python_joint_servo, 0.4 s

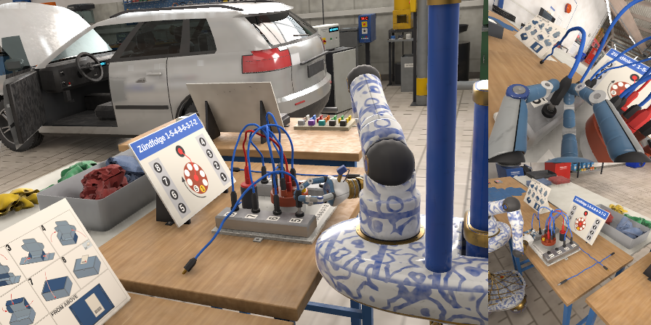R joints 68 59 -8 122 71 99 -92, 345 -177 935, 80 60 5, 60 -80 -2, 8, tips 0 -26 145, 5 1 147, -5 1 147. Torso joints 542. Base. Camera -121 1181 1496, 40 -87 -30, -91 -39 -9
arm.servo_j([1.186, 1.033, -0.137, 2.129, 1.232, 1.729, -1.609])
arm.gripper.move(0.008)
arm.move_thumb(0.000, -0.026, 0.145)
arm.move_index(0.005, 0.001, 0.147)
arm.move_middle(-0.005, 0.001, 0.147)
torso.move(0.542)
base.move(0.000, 0.000, 0.000)

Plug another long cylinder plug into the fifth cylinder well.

arm.servo_j([1.187, 1.049, -0.135, 2.120, 1.233, 1.726, -1.615])
arm.gripper.move(0.027)
arm.move_thumb(0.000, -0.002, 0.133)
arm.move_index(-0.027, -0.016, 0.116)
arm.move_middle(0.028, -0.016, 0.117)
